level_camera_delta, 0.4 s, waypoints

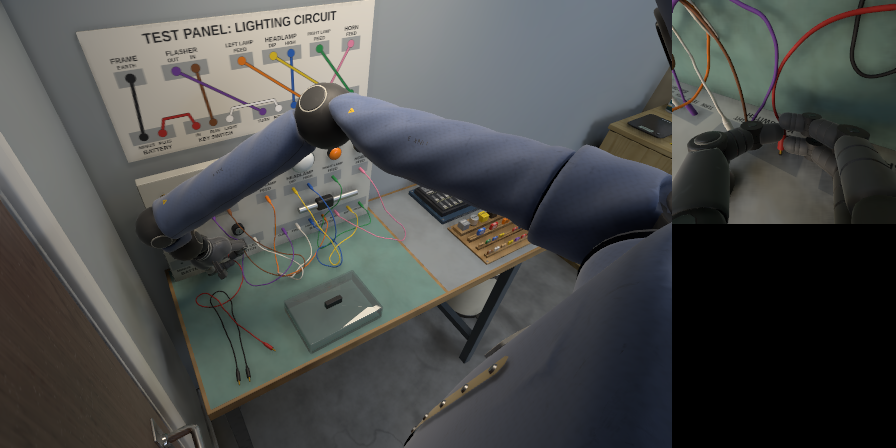R -294 858 772, 16 81 57, -83 42 -36, 0, tips 0 -12 160, 15 3 161, -15 10 160. Base. Camera 912, 2 68 74, 100 -3 0

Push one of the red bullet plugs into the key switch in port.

R499497503502498501500t500526479i500479484m500479487 B500500500
